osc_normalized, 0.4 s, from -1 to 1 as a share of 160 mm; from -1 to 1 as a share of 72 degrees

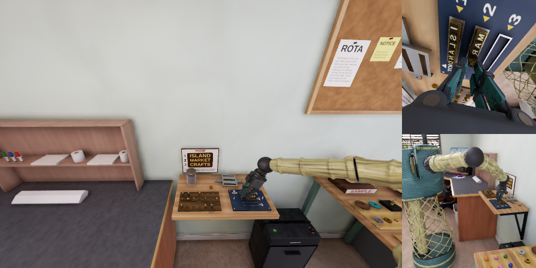R 644 -443 59, 9 36 -93, -97 25 1, 17. Base. Camera 140 -26 728, 88 -24 -41, -26 -96 0

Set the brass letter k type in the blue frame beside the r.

[-0.002, -0.022, -0.035, 0.000, 0.000, 0.000, 0.84, 0.000, 0.000, 0.000]
